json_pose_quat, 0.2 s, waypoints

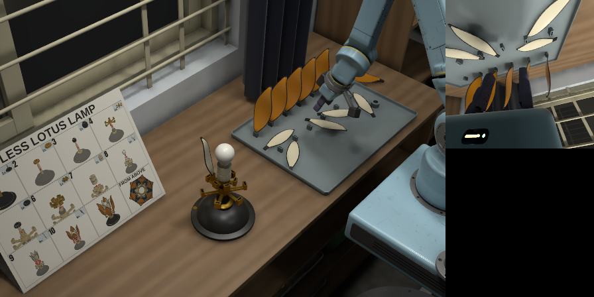R 471 -78 131, 35 12 -93, 0 99 13, 44. Base. Camera -202 1042 1139, 50 -55 -67, -73 -69 2
{"arm": {"position": [0.471, -0.078, 0.131], "rotation": [0.178, 0.013, 0.982, 0.065], "gripper": 0.044}, "base": [0.000, 0.000, 0.000]}

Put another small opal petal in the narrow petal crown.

{"arm": {"position": [0.463, -0.121, 0.100], "rotation": [0.231, -0.126, 0.963, 0.052]}}
